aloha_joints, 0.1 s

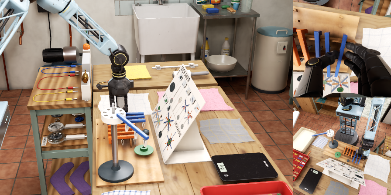R joints -54 45 -30 101 36 42 -87, 629 386 867, 0 6 -100, -3 100 6, 19, tips 0 -22 176, 30 19 177, 0 20 178, -30 18 177. Torso joints 493. Camera 499 -1281 1714, 14 90 -42, 99 -15 0
[-0.950, 0.789, -0.515, 1.757, 0.631, 0.738, -1.517, 0.12, 0.000, -0.022, 0.176, 0.030, 0.019, 0.177, 0.000, 0.020, 0.178, -0.030, 0.018, 0.177, 0.493]

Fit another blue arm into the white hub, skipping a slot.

[-0.953, 0.793, -0.518, 1.756, 0.628, 0.737, -1.511, 0.08, 0.000, -0.017, 0.176, 0.030, 0.016, 0.178, 0.000, 0.015, 0.178, -0.030, 0.016, 0.178, 0.493]
